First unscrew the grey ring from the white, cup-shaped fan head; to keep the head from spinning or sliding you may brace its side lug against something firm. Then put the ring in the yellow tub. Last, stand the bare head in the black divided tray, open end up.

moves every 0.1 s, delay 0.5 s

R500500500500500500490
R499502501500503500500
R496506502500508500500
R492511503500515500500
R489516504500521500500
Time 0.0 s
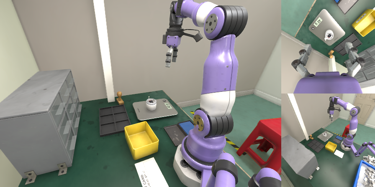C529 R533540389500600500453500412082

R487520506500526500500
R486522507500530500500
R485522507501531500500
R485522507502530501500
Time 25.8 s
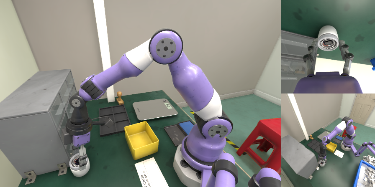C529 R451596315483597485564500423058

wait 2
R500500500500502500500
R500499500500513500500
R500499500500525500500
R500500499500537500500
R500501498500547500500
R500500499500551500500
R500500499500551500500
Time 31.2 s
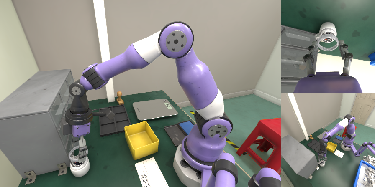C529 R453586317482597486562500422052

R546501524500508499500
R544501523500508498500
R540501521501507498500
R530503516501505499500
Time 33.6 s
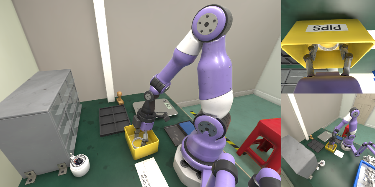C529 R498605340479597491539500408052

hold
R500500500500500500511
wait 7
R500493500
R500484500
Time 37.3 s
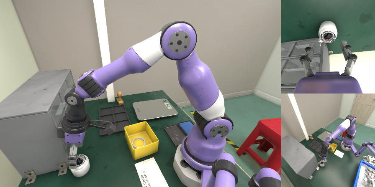C529 R450591315478598496518500402063

R500500500
hold
hold
hold
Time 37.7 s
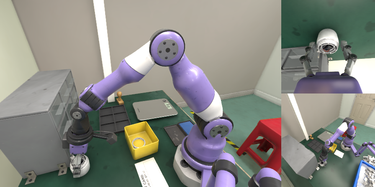C529 R450601315478597495521500402063

R500500500500500500477
hold
hold
hold
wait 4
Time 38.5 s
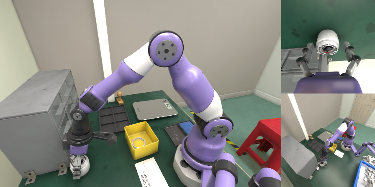C529 R450601315478597495521500402072

R500500500500500500493
R500500500500500500504
hold
hold
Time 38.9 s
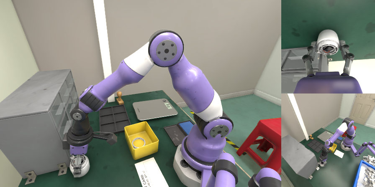C529 R450601315478597495521500402055

hold
hold
hold
R500493500
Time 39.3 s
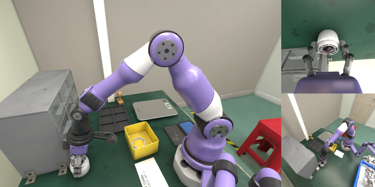C529 R450601315478597495521500402055

R500485501
R504475507500501500500
R509471516500502500500
R516479527500504500500
R521491537500506499500
R521497543500507499500
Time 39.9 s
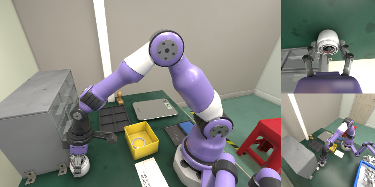C529 R450600315478597495521500402055

R519500545500508499500
R513501547501508500500
R505501548501508500500
R500501546501508500500
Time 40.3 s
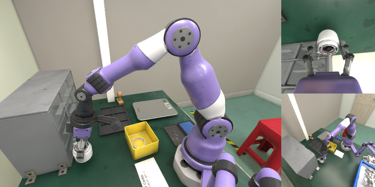C529 R454589322477597496518500402055

R498501541501507500500
R497503530501505500500
R498505519
R499504510500502500500
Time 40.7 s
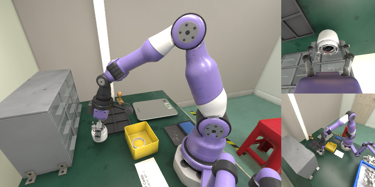C529 R462589341477597498507499400055

R500502503500501500500
R500500500
hold
R500501500
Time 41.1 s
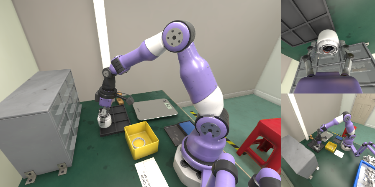C529 R462589358477597500497500400055

R501507500
R503513501
R503517501
R502519501
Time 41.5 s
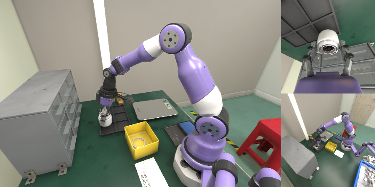C529 R461590361477597501496500400055

R501515500
R501510500
R500505500
hold
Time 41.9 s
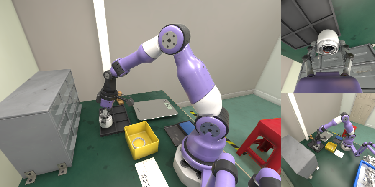C529 R462593361477597501496500400055

hold
R500500500
hold
hold
